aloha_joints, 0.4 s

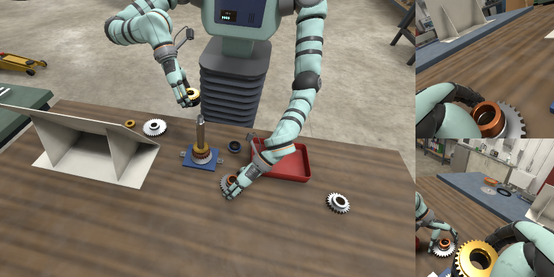R joints 57 47 -40 112 82 -81 82, 497 -64 254, -11 41 -91, 97 26 0, 51, tips 11 8 105, 18 71 105, 4 71 105. L joints 43 18 -21 56 69 -57 16, 608 113 16, -10 -41 -91, -97 26 -1, 81, tips 13 10 103, 18 -89 104, 4 -89 105. Torso joints 297. Base. Camera 950 115 625, -63 -17 -76, -27 96 1
[0.750, 0.316, -0.359, 0.971, 1.210, -0.994, 0.284, 1.00, 0.013, 0.010, 0.103, 0.018, -0.089, 0.104, 0.004, -0.089, 0.105, 0.987, 0.828, -0.704, 1.949, 1.439, -1.416, 1.423, 0.63, 0.011, 0.008, 0.105, 0.018, 0.071, 0.105, 0.004, 0.071, 0.105, 0.297, 0.000, 0.000, 0.000]

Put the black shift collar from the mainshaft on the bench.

[0.759, 0.337, -0.360, 1.023, 1.215, -1.059, 0.358, 1.00, 0.012, 0.011, 0.103, 0.018, -0.089, 0.104, 0.004, -0.088, 0.105, 0.813, 0.952, -0.657, 2.086, 1.407, -1.333, 1.367, 0.45, 0.014, 0.041, 0.097, 0.017, 0.050, 0.102, 0.005, 0.058, 0.103, 0.298, 0.000, 0.000, 0.000]
